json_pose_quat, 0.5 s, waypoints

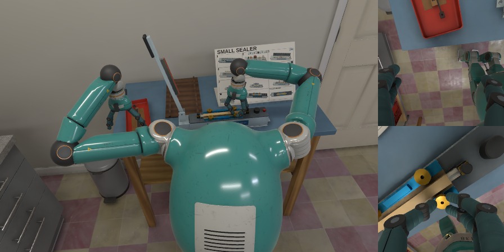R 376 -50 91, -1 1 -100, -39 -92 0, 13, tips 0 -15 145, 12 16 146, -12 14 146. L 183 404 173, 0 0 -100, 0 -100 0, 126, tips 0 75 145, 12 -74 147, -12 -74 147. Base. Camera -548 11 826, 74 13 -66, 11 -99 -8
{"right": {"position": [0.376, -0.050, 0.091], "rotation": [0.002, -0.980, 0.201, 0.006], "gripper": 0.013, "thumb": [0.000, -0.015, 0.145], "index": [0.012, 0.016, 0.146], "middle": [-0.012, 0.014, 0.146]}, "left": {"position": [0.183, 0.404, 0.173], "rotation": [0.000, 1.000, 0.000, 0.000], "gripper": 0.126, "thumb": [0.000, 0.075, 0.145], "index": [0.012, -0.074, 0.147], "middle": [-0.012, -0.074, 0.147]}, "base": [0.000, 0.000, 0.000]}

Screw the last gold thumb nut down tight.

{"right": {"position": [0.377, -0.051, 0.089], "rotation": [-0.001, -0.738, 0.674, 0.009], "gripper": 0.000, "thumb": [0.000, -0.012, 0.144], "index": [0.012, 0.013, 0.145], "middle": [-0.012, 0.012, 0.146]}, "left": {"position": [0.184, 0.404, 0.173]}}
